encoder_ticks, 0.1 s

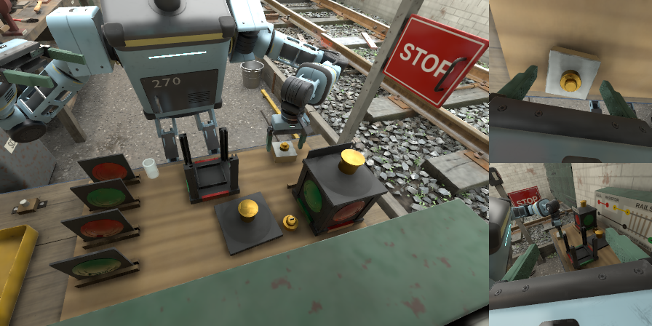R joints 32 50 44 142 -54 72 -17, 312 -256 352, 37 92 -15, 93 -37 5, 110. L joints 85 62 -61 127 -102 98 49, 402 285 54, 0 0 -100, -19 -98 0, 104. Torso joints 397. Base. Camera 883 -55 578, -63 25 -73, 34 94 3
2413,2622,2552,3658,1437,2866,1859,110,3009,2756,1359,3491,884,3165,2601,104,397,0,0,2048

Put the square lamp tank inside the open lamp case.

2413,2622,2552,3658,1437,2866,1859,110,2992,2755,1351,3486,863,3148,2596,104,397,0,0,2048
